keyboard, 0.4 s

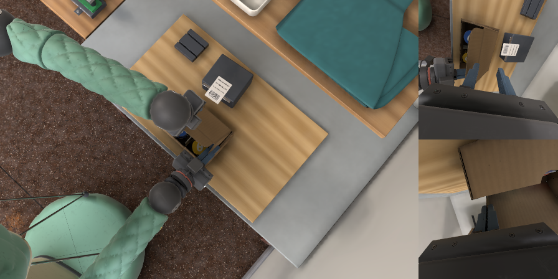R 12 1212 216, 64 29 71, -74 -1 68, 2. L -48 1082 282, 18 96 21, 64 -28 72, 40. Base. Camera 1314, 0 98 20, 100 0 0

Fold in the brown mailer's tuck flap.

R> x2 L> a3 f5 s5 B 0 0 -0.1
